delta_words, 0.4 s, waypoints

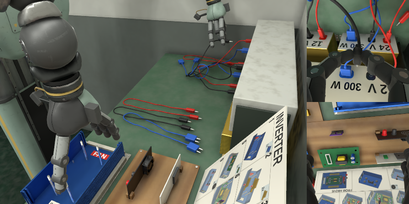R -158 352 338, 0 100 0, 42 0 91, 126, tips 0 -75 145, 23 74 147, 0 74 147, -23 74 147. L 269 390 1013, 26 94 -22, 49 7 87, 7, tips 0 12 144, 23 -78 145, 0 -12 146, -23 -78 145. Base. Camera 567, -4 57 82, 100 7 0

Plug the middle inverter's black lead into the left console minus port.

R right 1 L right 59 down 19 away 9 tipaway 0 close 7t500468480i500500500m500546465r500500500 B500500500
